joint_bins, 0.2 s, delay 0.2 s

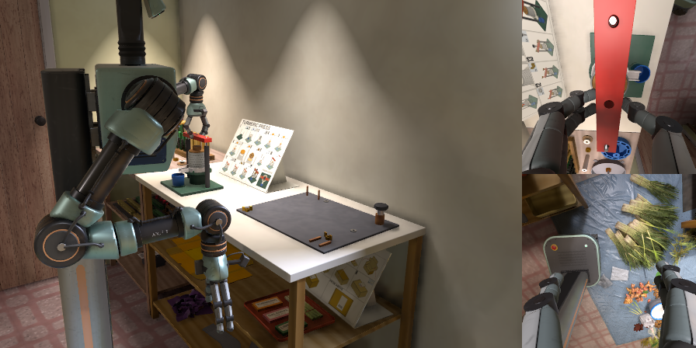R joints -45 6 140 1 -95 94, 185 -260 825, 0 -6 -100, 1 -100 6, 126, tips 0 -75 146, 12 74 147, -12 74 147. L joints 27 74 52 58 -99 -24, 368 777 1057, 0 8 -100, -97 -24 -1, 30, tips 0 24 145, 12 -23 146, -12 -23 146. Torso joints 758. Base. Camera -42 -1180 1426, 33 90 -27, 94 -34 1

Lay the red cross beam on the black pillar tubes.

128 128 128 128 128 128 255 128 128 128 128 128 128 128 128 128 127 128 128 129 129 129 30 128 128 128 128 128 128 128 128 128 128 128 128 128
